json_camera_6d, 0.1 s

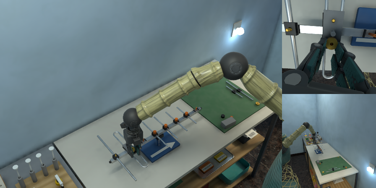R -35 276 1611, 1 74 67, 91 -28 30, 22. Base. Camera 2231, 0 -75 -67
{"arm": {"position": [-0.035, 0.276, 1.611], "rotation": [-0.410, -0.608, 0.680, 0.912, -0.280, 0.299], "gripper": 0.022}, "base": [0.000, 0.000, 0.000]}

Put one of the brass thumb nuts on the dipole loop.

{"arm": {"position": [-0.042, 0.278, 1.610], "rotation": [-0.004, -0.667, 0.745, 1.000, -0.003, 0.002], "gripper": 0.000}, "base": [0.000, 0.000, 0.000]}
